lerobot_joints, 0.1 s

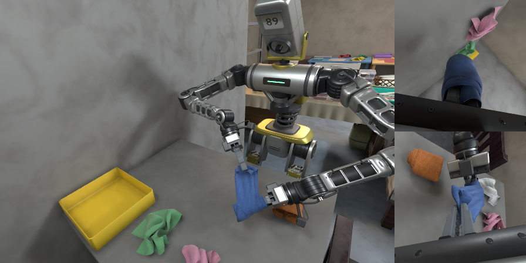R joints 71 34 -86 114 56 -47 -39, 434 42 183, 33 63 -70, 70 34 63, 6. L joints 51 52 -85 97 96 2 89, 521 115 108, 63 -69 -35, 60 14 79, 4. Torso joints 448. Base. Camera 943 330 637, -63 -63 -45, -68 73 -8
{"right_j1.pos": 70.5, "right_j2.pos": 33.6, "right_j3.pos": -86.4, "right_j4.pos": 113.6, "right_j5.pos": 55.9, "right_j6.pos": -46.7, "right_j7.pos": -38.7, "right_grip.pos": 5, "left_j1.pos": 51.2, "left_j2.pos": 52.5, "left_j3.pos": -84.9, "left_j4.pos": 96.9, "left_j5.pos": 96.2, "left_j6.pos": 1.7, "left_j7.pos": 89.2, "left_grip.pos": 4, "t1.pos": 448.1, "forward.pos": 0.0, "left.pos": 0.0, "turn_left.pos": 0.0}

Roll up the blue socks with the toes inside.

{"right_j1.pos": 69.8, "right_j2.pos": 32.7, "right_j3.pos": -86.6, "right_j4.pos": 112.3, "right_j5.pos": 54.8, "right_j6.pos": -45.8, "right_j7.pos": -38.8, "right_grip.pos": 4, "left_j1.pos": 48.8, "left_j2.pos": 52.4, "left_j3.pos": -81.7, "left_j4.pos": 97.0, "left_j5.pos": 104.0, "left_j6.pos": 0.2, "left_j7.pos": 97.3, "left_grip.pos": 4, "t1.pos": 448.1, "forward.pos": 0.0, "left.pos": 0.0, "turn_left.pos": 0.0}
